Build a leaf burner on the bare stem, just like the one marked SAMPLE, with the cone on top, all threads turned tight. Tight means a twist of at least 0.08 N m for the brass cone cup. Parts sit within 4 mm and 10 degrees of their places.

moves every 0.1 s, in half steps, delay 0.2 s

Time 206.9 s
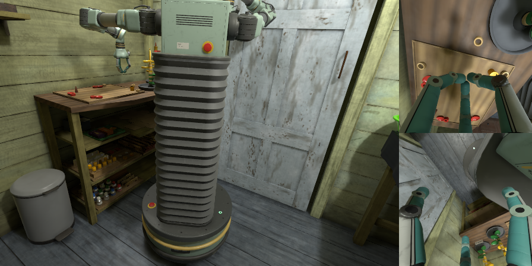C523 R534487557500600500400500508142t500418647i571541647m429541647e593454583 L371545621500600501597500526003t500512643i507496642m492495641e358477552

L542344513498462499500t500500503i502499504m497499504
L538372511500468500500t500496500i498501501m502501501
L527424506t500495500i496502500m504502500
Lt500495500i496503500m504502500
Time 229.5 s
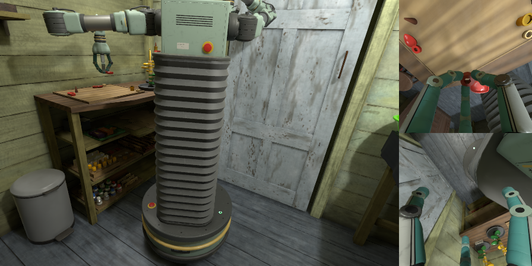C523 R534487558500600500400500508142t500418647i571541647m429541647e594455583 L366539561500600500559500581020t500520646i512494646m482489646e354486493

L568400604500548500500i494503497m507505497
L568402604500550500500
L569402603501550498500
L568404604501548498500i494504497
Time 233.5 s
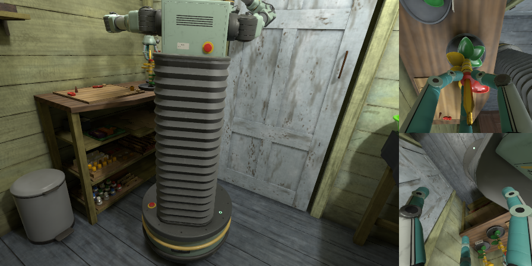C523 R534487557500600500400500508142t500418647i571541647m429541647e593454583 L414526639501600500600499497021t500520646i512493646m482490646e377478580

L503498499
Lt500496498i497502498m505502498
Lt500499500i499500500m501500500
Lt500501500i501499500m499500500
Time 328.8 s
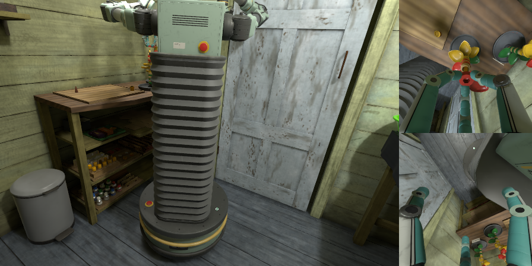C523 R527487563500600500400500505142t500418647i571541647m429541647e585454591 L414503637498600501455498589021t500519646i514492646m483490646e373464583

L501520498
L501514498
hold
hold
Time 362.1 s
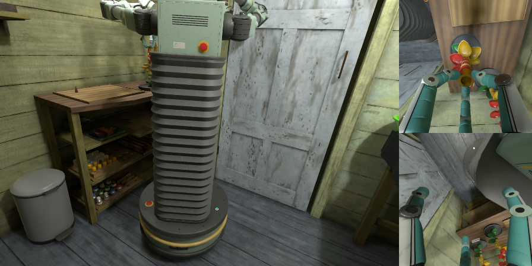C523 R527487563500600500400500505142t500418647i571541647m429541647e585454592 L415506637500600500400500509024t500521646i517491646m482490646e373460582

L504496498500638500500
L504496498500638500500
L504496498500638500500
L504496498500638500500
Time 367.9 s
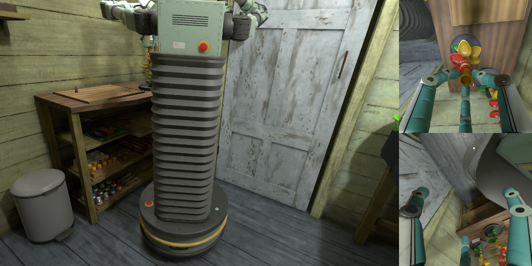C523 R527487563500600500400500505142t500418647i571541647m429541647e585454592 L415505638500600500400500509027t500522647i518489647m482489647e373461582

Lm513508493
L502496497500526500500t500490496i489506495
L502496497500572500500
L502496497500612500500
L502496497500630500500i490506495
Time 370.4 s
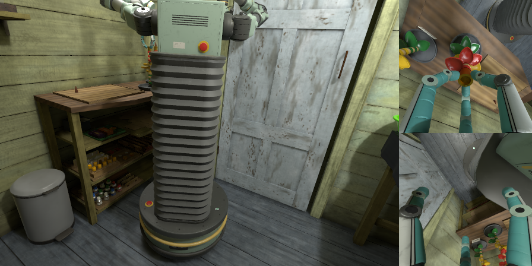C523 R527487563500600500400500505142t500418647i571541647m429541647e585454592 L415506638500600500553500415023t500520646i516489645m482491646e375448579

L502496497502550501500
L502496497502530501500
Li488515492m521506490
hold
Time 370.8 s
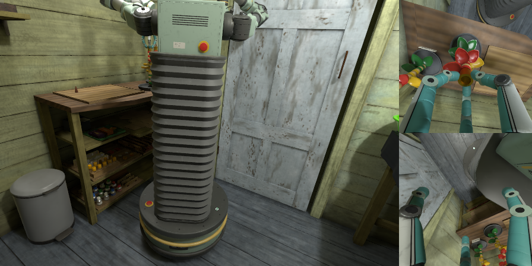C523 R527487563500600500400500505142t500418647i571541647m429541647e585454592 L415506638500600500518500402023t500520646i515488645m482492646e375447579

hold
Li489516491m522505489
hold
hold
hold
Li489517491m522504489
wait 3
Li489518491m523503489
hold
L502496497500500500500t500492496i493511495m513504494
L503496495500498500500t500499499i498501499m502501499
L503496495500482500500t500501500i500499500m499500500
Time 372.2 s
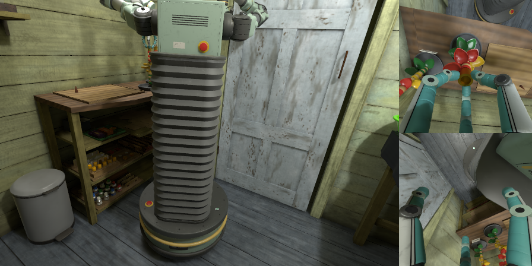C523 R527487563500600500400500505142t500418647i571541647m429541647e585454592 L415506638500600500514500401023t500520646i516489646m482492646e375447579

L503496495500440500500t500502500i502498500m498498500
L502498497500400500500t500504500i503499500m498498500
L502498497500376500500
L501498498500370500500t500502500i502499500m499500499
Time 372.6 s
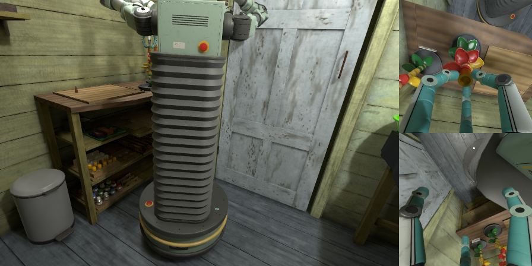C523 R527487563500600500400500505142t500418647i571541647m429541647e585454592 L415506638500600500528500404028t500521646i517487646m480490647e375447579

L501496498500368500500m498499500
L501496498500368500500t500501500i502500500m499498500
L502498497500366500500i502500500
L502498497501366498500m500498500
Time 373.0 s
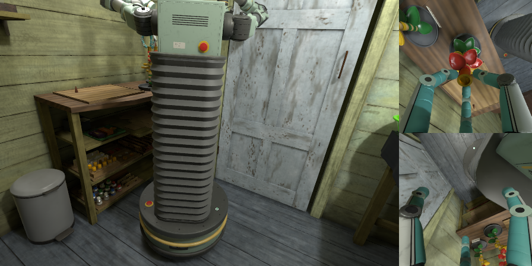C523 R527487563500600500400500505142t500418647i571541647m429541647e585454592 L415506638500600500589500454033t500524646i520486646m478489646e375449579

L501498496500366500500t500501501i502500501
L499496497500366500500
L501496498500366500500e505508508
L501496498500366500500
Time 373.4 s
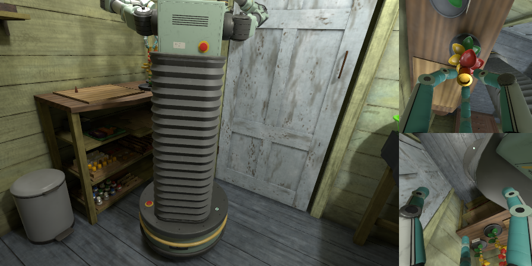C523 R527487563500600500400500505142t500418647i571541647m429541647e585454592 L415506637500600500596500527035t500525646i522486646m478488646e374451580

L502498497500368500500
L502498497500384500500
L502498497500428500500
hold
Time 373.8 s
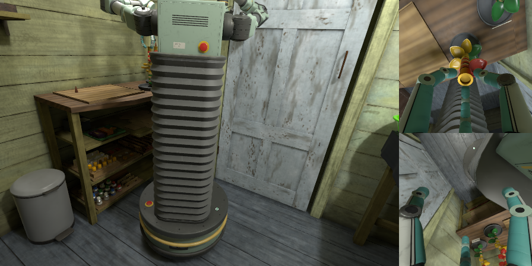C523 R527487563500600500400500505142t500418647i571541647m429541647e585454592 L415506638500600500543500590037t500526647i523486647m477487646e374453580

hold
hold
Lt500497500i497502500m502501500
Lt500495500i495503500m504502500
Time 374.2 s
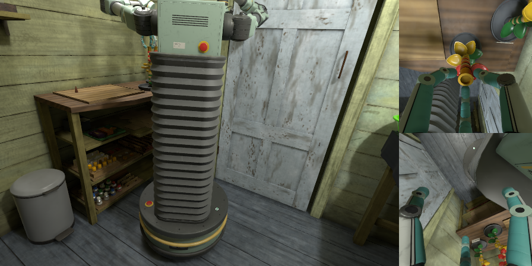C523 R527487563500600500400500505142t500418647i571541647m429541647e585454592 L415506637500600500502500600037t500526647i523486647m477487646e374454580

Lt500495500i495503500
Lt500495500i495503500m504502501
Lt500500499m504502500
L502496497t500495498i493504497m505503498
Lt500489495i486508492m511507493
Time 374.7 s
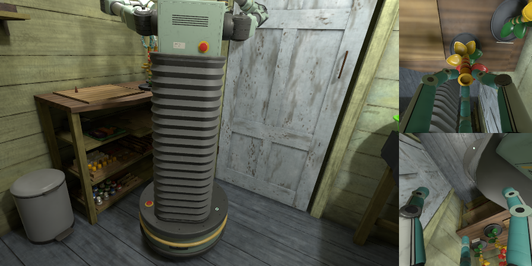C523 R527487563500600500400500505142t500418647i571541647m429541647e585454592 L415506638500600500502500600028t500522647i519489647m481489647e374454580

Lt500483493i480512488m517510490
Lt500487495i486509492m512507494
Lt500489495i488509493m510506495
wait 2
L502496497502512501500
L502496497502526501500
L502496497500536500500
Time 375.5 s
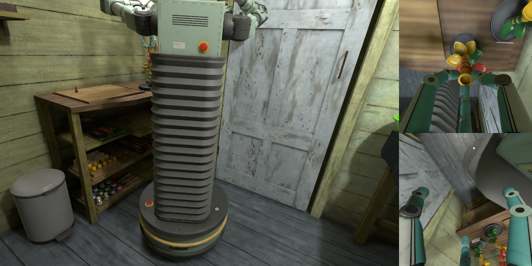C523 R527487563500600500400500505142t500418647i571541647m429541647e585454592 L415506638500600500502500600024t500521646i518490647m483490646e374454580

L504496498500536500500
L504496498500524500500t500489495i488510493m512505494
Lt500487495i487512492m515505493
Lt500486494i486514491m517506492
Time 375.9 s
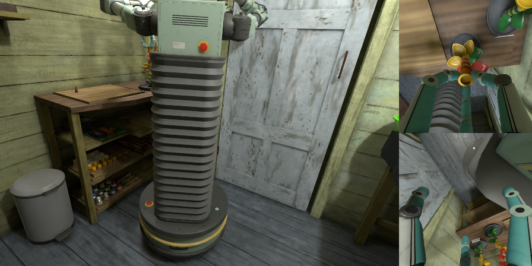C523 R527487563500600500400500505142t500418647i571541647m429541647e585454592 L415506638500600500518500598024t500521646i516489646m482492646e374454580

Lt500485493i485515490m518506491
hold
Li485516490
hold
hold
Li486516490m518505491
hold
hold
Li486517489m518504491
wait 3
L502496497500514500500
L502496497500528500500
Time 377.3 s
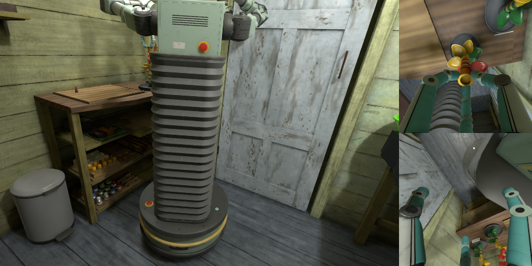C523 R527487563500600500400500505142t500418647i571541647m429541647e585454592 L415506638500600500525500597023t500520646i516489646m483491645e374454580

L504496498500538500500i486517490m519503492
L505496496500536500500
L505496496500526500500i487519490m520501491
hold
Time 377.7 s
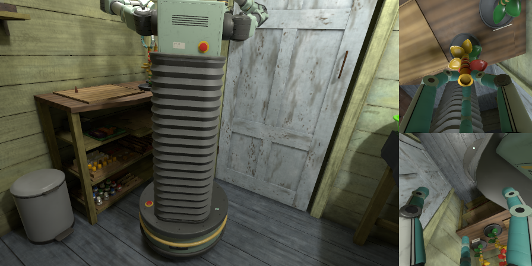C523 R527487563500600500400500505142t500418647i571541647m429541647e585454592 L415506638500600500540500591023t500520646i515488646m482492646e374453580

L502496497i488521489
hold
Li488522488m518500492
hold
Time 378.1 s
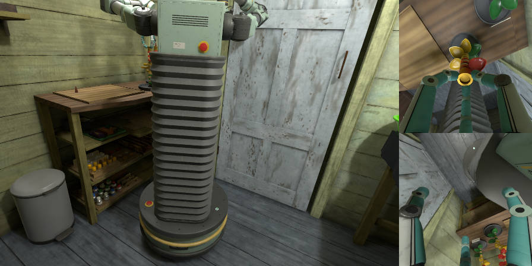C523 R527487563500600500400500505142t500418647i571541647m429541647e585454592 L415506637500600500547500588023t500520646i516487646m483492645e374453580

hold
Li488523489m518500493
L498496499
hold
hold
Lm518499492
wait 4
Lm519498492
hold
hold
hold
Lm511507494
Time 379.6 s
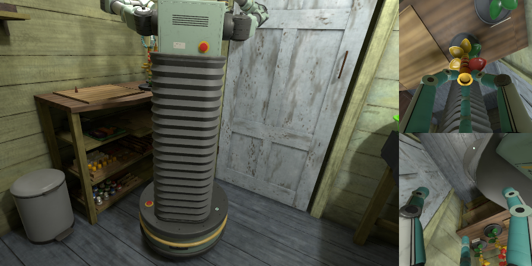C523 R528487563500600500400500505142t500418647i571541647m429541647e585454591 L415506637500600500547500588024t500520646i518488646m484490645e374453580

Lm509509495
L500498500502512501500
L500498500502524501500i486520489m509509495
L500498500500532500500
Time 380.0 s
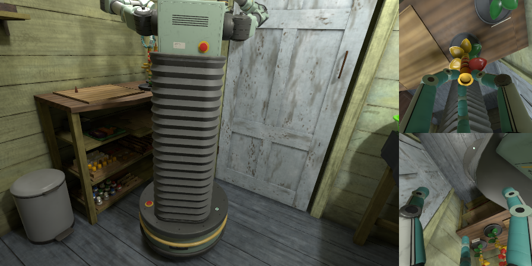C523 R527487563500600500400500505142t500418647i571541647m429541647e585454592 L415506637500600500548500588024t500521646i518490646m489485645e374453580

L501498498500534500500t500484492i485516489m510510494
L501498498500526500500i483509491m512511493
L502498497t500485493i483506492m514512492
Li483500494m515513491
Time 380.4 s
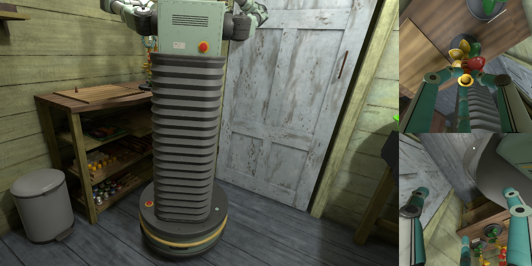C523 R527487563500600500400500505142t500418647i571541647m429541647e585454591 L414506638500600500563500577023t500519646i519501644m484486646e374452580

Li483499494m514513492
hold
Li482498493m514514492
hold
Li481497493m514515491
Li480496493m514516491
hold
Li480495493m514517491
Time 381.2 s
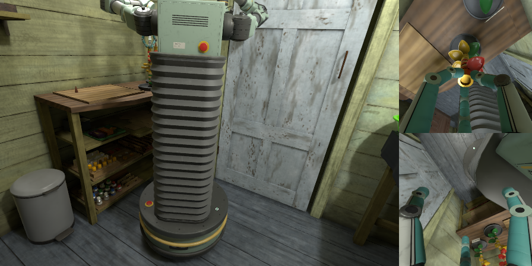C523 R527487563500600500400500505142t500418647i571541647m429541647e585454592 L414506638500600500566500575023t500519645i518499645m483487646e374452580

Li479494493
hold
Li479493492m514518490
hold
Lt500488494i480495492m515516490
Lt500494497i492501497m508508496
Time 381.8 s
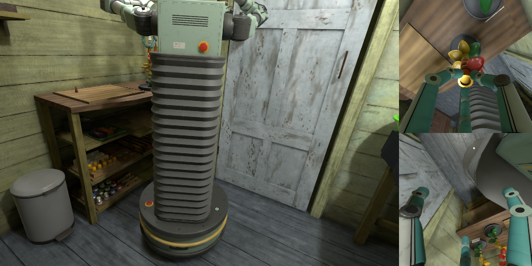C523 R527487563500600500400500505142t500418647i571541647m429541647e585454592 L414506638500600500566500575023t500518645i516496645m480489646e374452580

Lt500501500i501502500m502499500
Lt500502500i502501500m501498500
Lt500502500i502498500m499497500
Lt500502500i501498500m498498500
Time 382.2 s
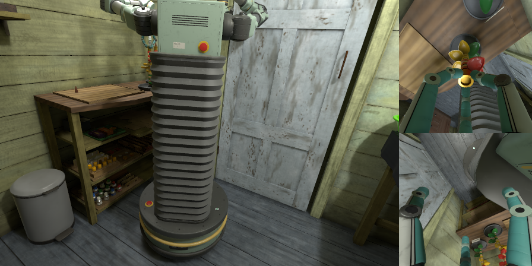C523 R527487563500600500400500505142t500418647i571541647m429541647e585454592 L414506638500600500566500575025t500520646i518497645m480489647e374452580

hold
Lm500501500
Li499498500m501500500
L501480496t500499500
L495456492
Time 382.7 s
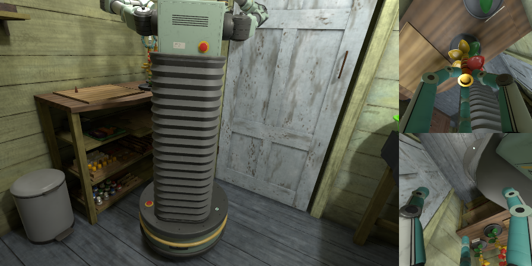C523 R527487563500600500400500505142t500418647i571541647m429541647e585454592 L414506638500600500566500575030t500523646i521496645m478487647e374452580

L477438480
L453438462t500501500i501498500
L424456441t500502500i501496500m499501500
L399478424i501495501
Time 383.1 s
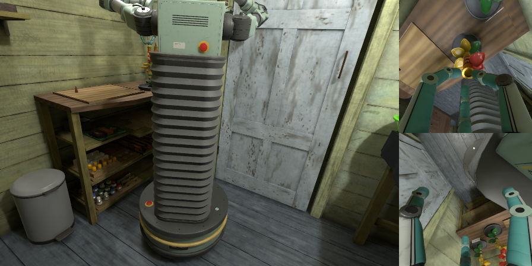C523 R528487563500600500400500505142t500418647i571541647m429541647e585454592 L412499636500600500566500575029t500522646i520494645m479487647e373449578

L384506415t500502500i501496501
L380528412t500501501
L385548416499500502500
L392560420
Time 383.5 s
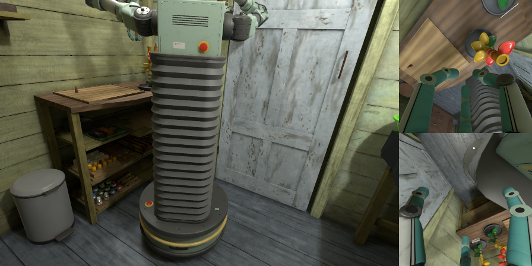C523 R527487563500600500400500505142t500418647i571541647m429541647e585454592 L393496622501600501566499575033t500524646i521489646m478488647e362450563

L397572423i500499500
L402580424499498502500
L402584424
L402586427
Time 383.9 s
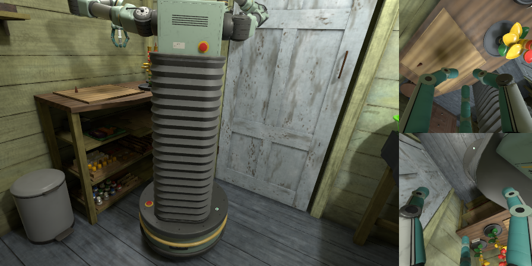C523 R527487563500600500400500505142t500418647i571541647m429541647e585455591 L372508608501600500566499575033t500524647i521488646m478488647e350462545

L404588428
L404588428
L402588427
L402586427
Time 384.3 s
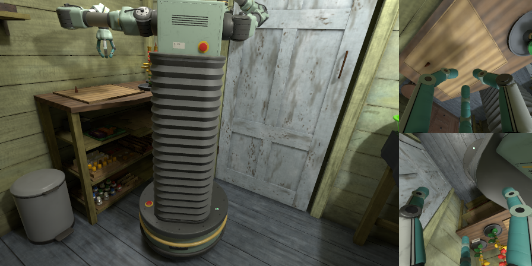C523 R527487563500600500400500505142t500418647i571541647m429541647e585455591 L356523597501600500565499576033t500524647i521488646m478488647e345478528

L402588427
L404588428
L410584429
L416576435
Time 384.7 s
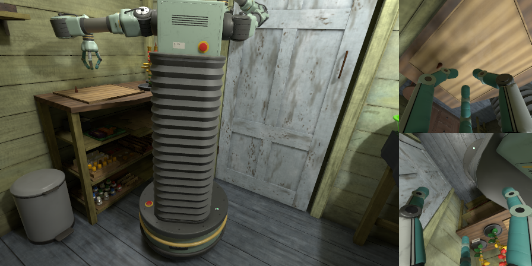C523 R527487563500600500400500505142t500418647i571541647m429541647e585455591 L337540584501600500565500576033t500524647i521488646m478488647e346490514

L427564443501498503500
L440552453
L461534468
L482516484
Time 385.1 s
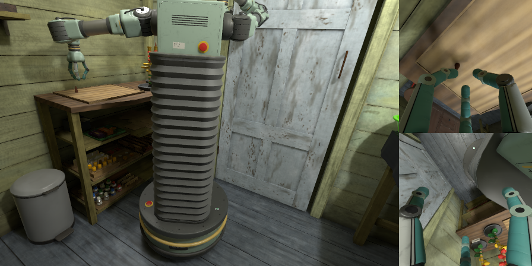C523 R527487563500600500400500505142t500418647i571541647m429541647e586455591 L321555572501600500565500576033t500524647i521488646m478488647e347494506

hold
L501496498500500500500
hold
hold
hold
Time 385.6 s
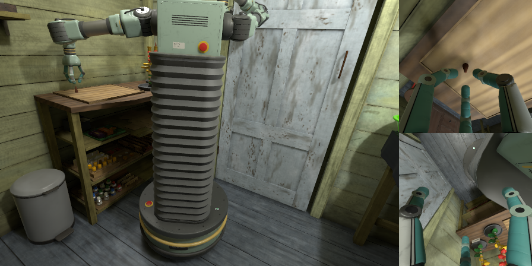C523 R527487563500600500400500505142t500418647i571541647m429541647e586455591 L316560568500600500565500576033t500524647i521488646m478488647e347495505

hold
hold
L504496498
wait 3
L502512497
L502528497
L501540498e504516505
L501542498e503520509
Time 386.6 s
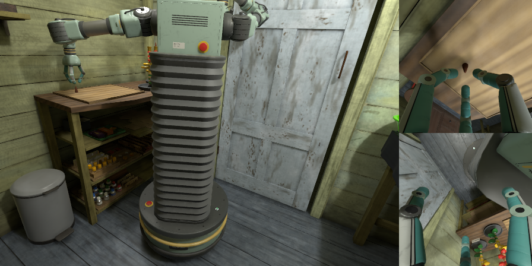C523 R527487563500600500400500505142t500418647i571541647m429541647e586455591 L316560568500600500565500576033t500524647i521488646m478488647e347495505

L501538498
L501528498
L503514499
hold
